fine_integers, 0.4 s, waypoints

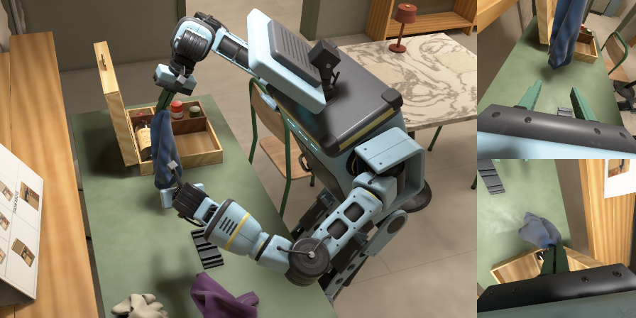R 516 -226 352, 46 -5 -88, 88 -12 47, 2. L 549 -20 207, -11 -82 -57, -99 13 0, 56. Base. Camera 888 1020 1192, -35 -70 -62, -90 43 3
51616,-22581,35248,20719,18070,4611,223,54883,-1961,20724,15095,-17297,7960,5627,0,0,0

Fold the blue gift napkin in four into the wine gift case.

51614,-22578,35252,20718,18068,4614,480,54891,-1972,20754,15095,-17297,7960,5627,9,-1,1
